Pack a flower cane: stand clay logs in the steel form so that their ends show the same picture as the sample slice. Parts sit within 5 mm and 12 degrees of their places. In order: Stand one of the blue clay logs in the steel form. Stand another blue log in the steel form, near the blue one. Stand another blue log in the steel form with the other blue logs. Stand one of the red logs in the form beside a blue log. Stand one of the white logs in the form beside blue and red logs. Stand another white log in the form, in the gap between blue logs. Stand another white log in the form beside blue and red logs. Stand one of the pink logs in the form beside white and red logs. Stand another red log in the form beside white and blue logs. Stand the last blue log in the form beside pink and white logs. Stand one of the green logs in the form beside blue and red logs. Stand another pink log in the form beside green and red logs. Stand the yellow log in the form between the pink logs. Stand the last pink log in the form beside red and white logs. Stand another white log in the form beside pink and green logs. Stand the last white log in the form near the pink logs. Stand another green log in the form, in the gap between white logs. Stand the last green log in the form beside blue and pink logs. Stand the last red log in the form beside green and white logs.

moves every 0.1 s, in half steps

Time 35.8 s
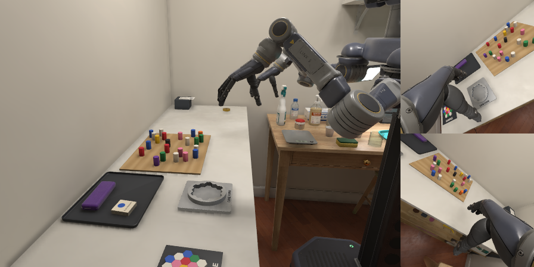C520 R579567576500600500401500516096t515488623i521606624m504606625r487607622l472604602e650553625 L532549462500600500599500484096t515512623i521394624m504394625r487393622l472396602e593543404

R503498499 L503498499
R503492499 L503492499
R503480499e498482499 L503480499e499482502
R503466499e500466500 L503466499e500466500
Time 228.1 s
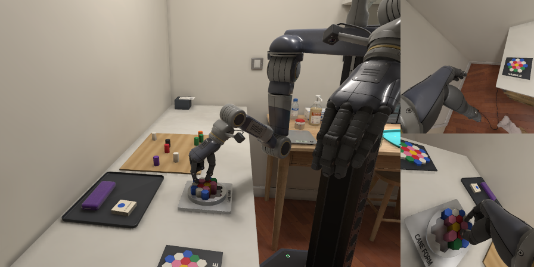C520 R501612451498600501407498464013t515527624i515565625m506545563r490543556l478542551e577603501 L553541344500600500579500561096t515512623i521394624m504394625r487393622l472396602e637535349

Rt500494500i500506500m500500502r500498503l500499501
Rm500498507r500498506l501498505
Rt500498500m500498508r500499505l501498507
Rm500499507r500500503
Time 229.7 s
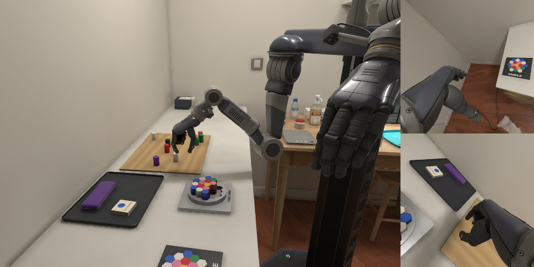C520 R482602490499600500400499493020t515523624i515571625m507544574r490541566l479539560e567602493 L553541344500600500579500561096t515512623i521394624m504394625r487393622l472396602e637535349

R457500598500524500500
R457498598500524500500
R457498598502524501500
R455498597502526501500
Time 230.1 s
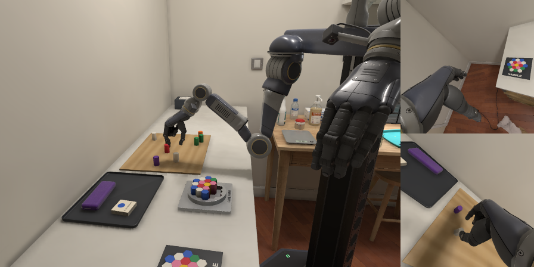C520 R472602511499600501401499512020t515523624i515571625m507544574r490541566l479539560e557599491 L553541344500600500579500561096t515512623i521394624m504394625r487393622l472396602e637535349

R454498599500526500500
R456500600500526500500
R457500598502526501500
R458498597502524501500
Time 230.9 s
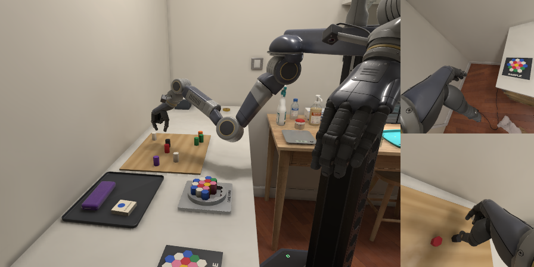C520 R452602554500600500412500547020t515523624i515571625m507544574r490541566l479539560e530585498 L553540344500600500579500561096t515512623i521394624m504394625r487393622l472396602e637535349

R456498596502522501500
R457498594502520501500
R460502586502518501500
R469516568502514501500
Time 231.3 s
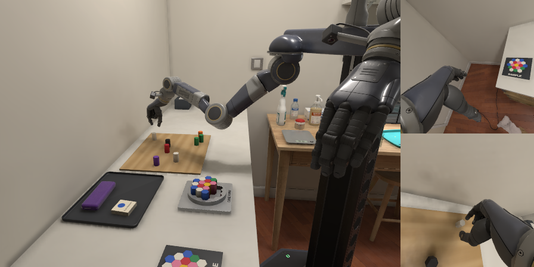C520 R442602574501600500419501559020t515523624i515571625m507544574r490541566l479539560e519575510 L553541344500600500579500561096t515512623i521394624m504394625r487393622l472396602e637535349

R479528546501510503500
R490532522
R498528506
R501516498
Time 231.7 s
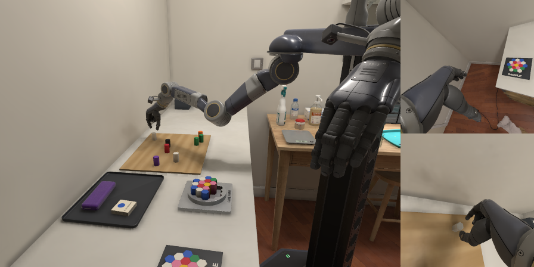C520 R440609579500600500421500561020t515523624i515571625m507544574r490541566l479539560e519573514 L553541344500600500579500561096t515512623i521394624m504394625r487393622l472396602e637535349

R501504498
hold
hold
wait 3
R504496498
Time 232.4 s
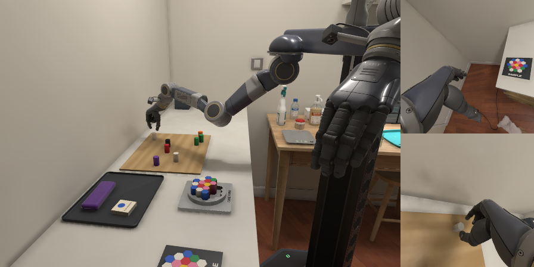C520 R440609579499600500421500561020t515523624i515571625m507544574r490541566l479539560e519573514 L553541344500600500579500561096t515512623i521394624m504394625r487393622l472396602e637535349

hold
hold
hold
R501510503
R501522503
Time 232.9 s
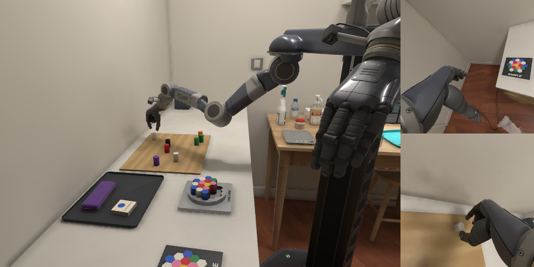C520 R440610579499600500421500561020t515523624i515571625m507544574r490541566l479539560e519574514 L553541344500600500579500561096t515512623i521394624m504394625r487393622l472396602e637535349

R502528501
R502528501
R502524501500502500500
R503518499
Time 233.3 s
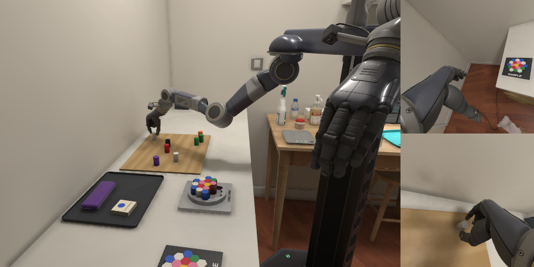C520 R440616579500600500421500562020t515523624i515571625m507544574r490541566l479539560e520575515 L553541344500600500579500561096t515512623i521394624m504394625r487393622l472396602e637535349

R503508499
R503502499
hold
hold
Rt500503500i500496500
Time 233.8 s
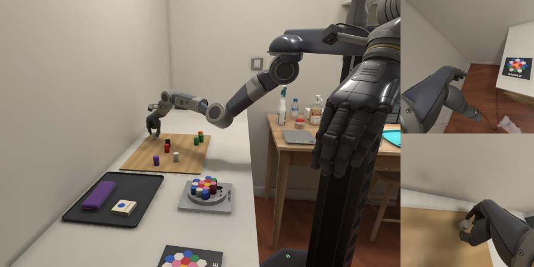C520 R440618579500600500422500562020t515523624i515571625m507544574r490541566l479539560e521575515 L553541344500600500579500561096t515512623i521394624m504394625r487393622l472396602e637535349

Rt500504500
Ri500495500
Rt500503500i500495500
Rt500503500i500495500
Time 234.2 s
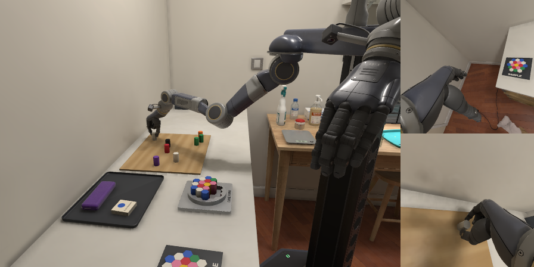C520 R440618579500600500422500562012t515527624i515565625m507544574r490541566l479539560e521575515 L553541344500600500579500561096t515512623i521394624m504394625r487393622l472396602e637535349

Rt500503500i500495500
Rt500503500i500495500
Rt500501500i500497499
Rt500506499i501494498m500500498r500500499l500500498
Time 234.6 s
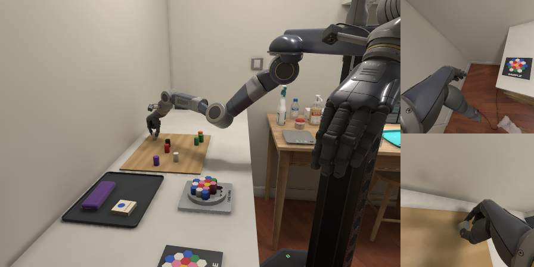C520 R440618579500600500422500562011t515528624i515562626m507544574r490541566l479539560e521575515 L553541344500600500579500561096t515512623i521394624m504394625r487393622l472396602e637535349

Rt501511497i502490496m500500497r500500497l500500497
R502496501t501512497m500500497l501500497
R503478499t501512497i501489497m500500497r500500497l501501497
R503458499m500500497r500500497
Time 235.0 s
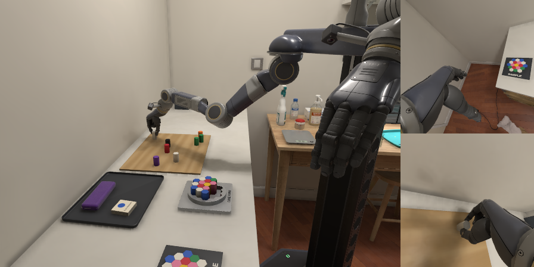C520 R440615579500600500422500562009t515529624i515561625m507544570r490541562l479540556e520575515 L553541344500600500579500561096t515512623i521394624m504394625r487393622l472396602e637535349

R503438499500496500500m500500497l500500498
R507428493500492500500i502489497m500500497r500500497l500500498
R523440465500482500500
R540462435500472500500m500500497r500501497l500501498e515526455
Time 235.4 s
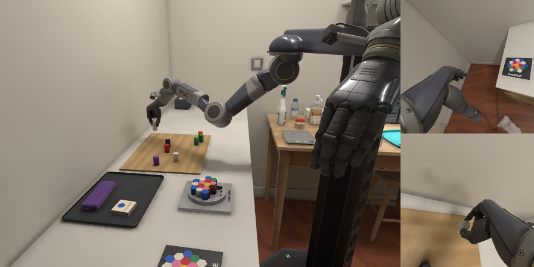C520 R443602574500600500416500554009t515529624i516561626m507544567r490540559l479540554e519574512 L553540344500600500579500561096t515512623i521394624m504394625r487393622l472396602e637535349

R550482420500466500500
R552494414500464500500m500500497r500501498l500501498
R552500417498464499500
R551500423498466499500
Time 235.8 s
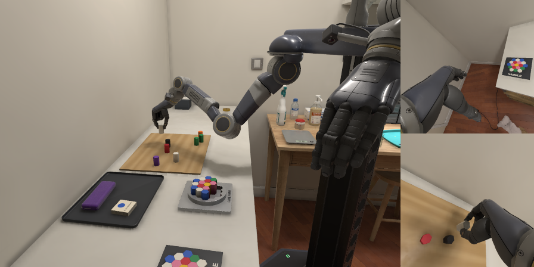C520 R454601555499600501405499530009t515529624i516561626m507544564r490541557l478541552e527583503 L553541344500600500579500561096t515512623i521394624m504394625r487393622l472396602e637535349

R548500427498466499500m500501498r499501499l500501499
R546502427498464499500
R545502429498464499500
R543500430498464499500
